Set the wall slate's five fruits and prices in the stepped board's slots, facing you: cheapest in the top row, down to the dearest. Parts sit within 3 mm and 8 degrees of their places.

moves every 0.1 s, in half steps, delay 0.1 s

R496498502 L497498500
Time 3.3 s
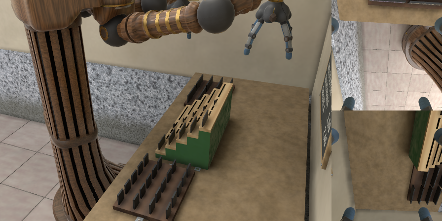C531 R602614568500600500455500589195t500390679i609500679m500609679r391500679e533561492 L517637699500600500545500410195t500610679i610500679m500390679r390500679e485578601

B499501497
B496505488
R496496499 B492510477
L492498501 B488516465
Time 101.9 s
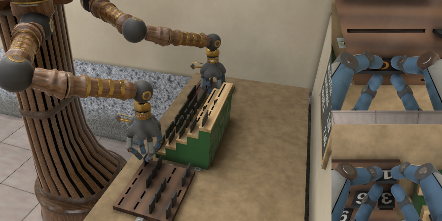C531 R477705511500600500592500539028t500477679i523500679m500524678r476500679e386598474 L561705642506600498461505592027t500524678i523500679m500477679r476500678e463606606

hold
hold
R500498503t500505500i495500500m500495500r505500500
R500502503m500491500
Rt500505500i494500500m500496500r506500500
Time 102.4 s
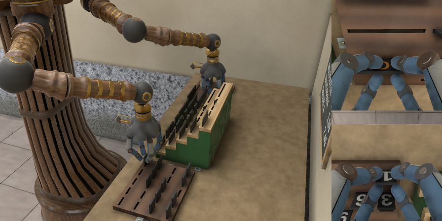C531 R477706511500600500592500539024t500479679i522500679m500523679r478500679e386598474 L561705642506600498461505592027t500524678i523500679m500477679r476500678e463606606

R499502502t500505500i494500500m500495500r506500500
Rt500503499i495500498m500496498r505500498
Rt500511494i483500490m500483491r517500490
Rt500517489i475500483m500475484r525500483
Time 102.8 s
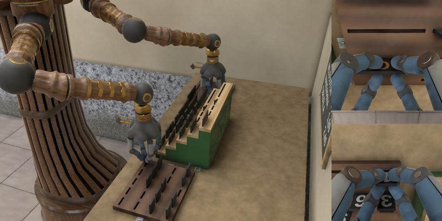C531 R477706511500600500592500539014t500484679i516499679m500517678r484500679e386598474 L561705642506600498461505592027t500524678i523500679m500477679r476500678e463606606

Ri478501485m500478486r522499485
Rt500516490i478503485m501477485r523497485
R497494503t500517489i477504484m502476484r524497483
R497482503t500518489i476504484m502475483r525496483
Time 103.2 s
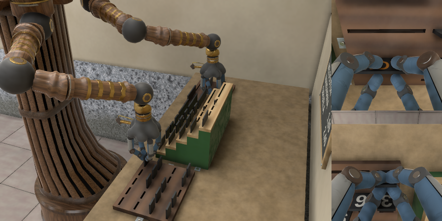C531 R477706511500600500592500539006t500487677i512498676m499513676r487502676e386598474 L561705642506600498461505592027t500524678i523500679m500477679r476500678e463606606

R499468502
R500448503m503475483
R503434505e504462501 Le503506503
R514428517499500502500t500517489i477505485m503476484r524495484
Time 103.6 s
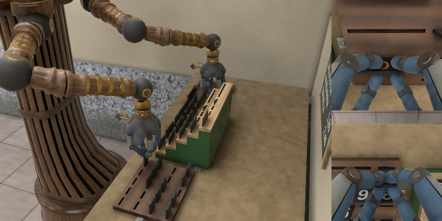C531 R477698511501600500592499539006t500487677i512498676m499513676r487502676e385592473 L561705642506600498461505592027t500524678i523500679m500477679r476500678e463606606

R532428530
R551430548t500516490i479506486m503477485r523494485
R563434558e577474522
R569440563m503478485r522493485e587474528
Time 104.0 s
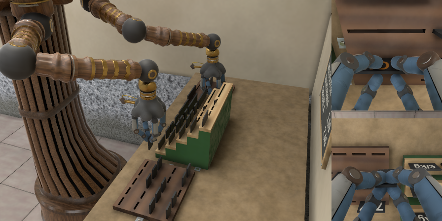C531 R485683519500600500592500539006t500487677i512498676m499513676r487502676e396585476 L561705642506600498461505592027t500524678i523500679m500477679r476500678e463606606

R571444565e584478531
R572446566t500515490i480506487m504479486r521493486e587486537
R574450567e585488540
R575454569e585486545
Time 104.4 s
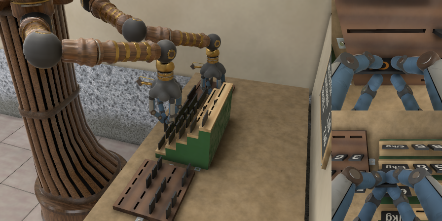C531 R502671532499600500592501539006t500487677i512498676m499513676r487502676e415580484 L561705642506600498461505592027t500524678i523500679m500477679r476500678e463606606

R577458570500502500500i481507487r521492486e584490550
R578460571e587498555
R577464573e582496558
R577472573t499516490i480508487m505478486r521491486e584502565
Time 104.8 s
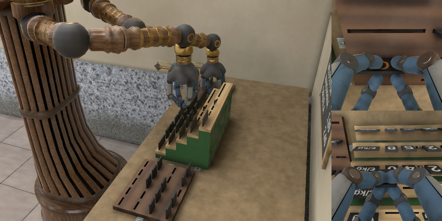C531 R519662547499600500592501538006t500487677i512498676m499513676r487502676e433577495 L561705642506600498461505592027t500524678i523500679m500477679r476500678e463606606

R578478571e578504568
R575490569e574510570
R567506564t499516490r521490486e568522568
R547526544e547526549
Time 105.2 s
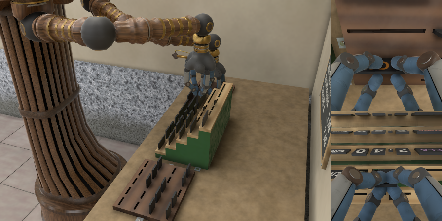C531 R536659562498600500592501538006t500487677i512498676m499513676r487502676e449579510 L561705642506600498461505592027t500524678i523500679m500477679r476500678e463606606

R524542524t499516490i481509488m505479486r521489487
R508538509t499516490r520489487
R500528503t499515490m506479486
R497514500t499515490i482509488r520488487
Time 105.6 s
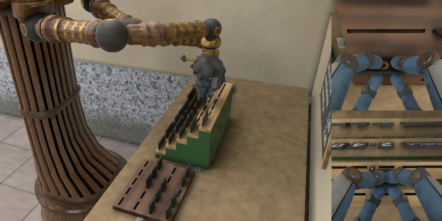C531 R542667566499600500592501538006t500487677i512498676m499513676r487501677e453584513 L561705642506600498461505592027t500524678i523500679m500477679r476500678e463606606

Rt499515490m506480487r519488487
hold
hold
R499498504
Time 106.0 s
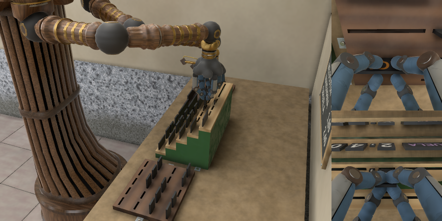C531 R542668566499600500592501538007t500487677i512498676m499513676r487501677e453584513 L561705642506600498461505592027t500524678i523500679m500477679r476500678e463606606

R499502504
R500504506498502499500t499516490i482510488m507479486r520487487
R499508504
R499508504
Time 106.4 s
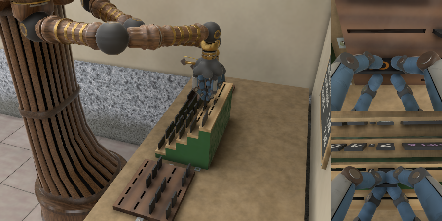C531 R542669567500600499593500538006t500487677i512498676m499513676r487501677e453585513 L561705642506600498461505592027t500524678i523500679m500477679r476500678e463606606

R497510503
R497510503
R499510504t499516490i482511489r519486487
R500508503
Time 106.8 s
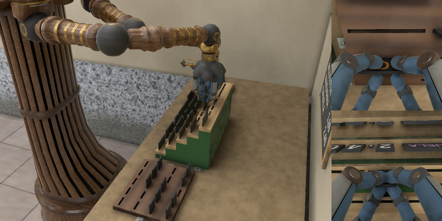C531 R542672566500600499593500538006t500487677i512498676m499513676r487501677e453586514 L561705642506600498461505592027t500524678i523500679m500477679r476500678e463606606

hold
R497500503t499516490i483512488m508480487
Rt499515490
hold
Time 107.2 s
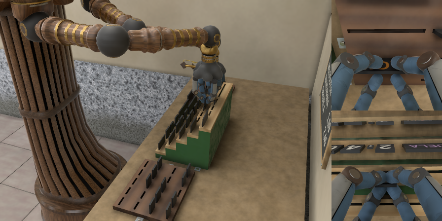C531 R542673566500600499593500538007t500486677i512498676m499513676r487501677e453587513 L561705642506600498461505592027t500524678i523500679m500477679r476500678e463606606

Rt499515490i483512489
Rt499516490
Rt499508495i491504495m504489494r510496494 L499500502t500496500i495500500m500504500r504500500
Rt500500501i499500500m500499500r501500500 L497502500
R499496504t500499500i501500500m500501500r499500500 L497504500t500496500i495500500m500505500r504500500
Rt500499500i502501500m500502500r498499500 L499504502t500496500i495500500m500505500r505500500
